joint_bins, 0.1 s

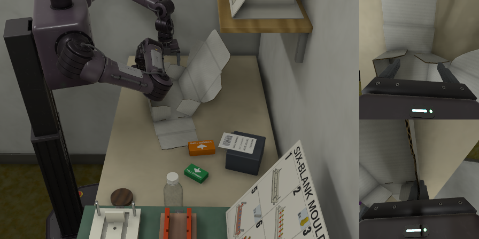R joints 59 1 -88 87 -60 -29 73, 344 205 71, 5 43 -90, -100 5 -3, 3. L joints 83 55 -99 100 -75 -8 41, 466 268 105, 3 0 -100, 100 -6 3, 96. Torso joints 835. Base. Camera 131 -1415 1174, 17 75 -64, 97 -24 -2

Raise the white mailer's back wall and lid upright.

128 128 128 128 128 128 128 0 126 131 127 132 129 125 129 203 128 128 128 128
